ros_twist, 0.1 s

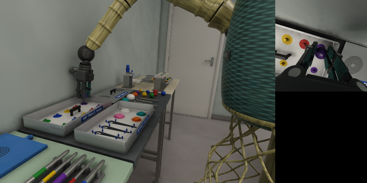R 854 -184 65, 13 -2 -99, -15 -99 0, 33. Base. Camera 403 613 320, 17 -95 -25, -98 -18 4

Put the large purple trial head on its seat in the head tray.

twist: {linear: {x: 0.000, y: -0.008, z: -0.055}, angular: {x: 0.00, y: 0.00, z: 0.00}}
gripper: {position: 0.031}
cmd_vel: {linear: {x: 0.000, y: 0.000}, angular: {z: 0.00}}
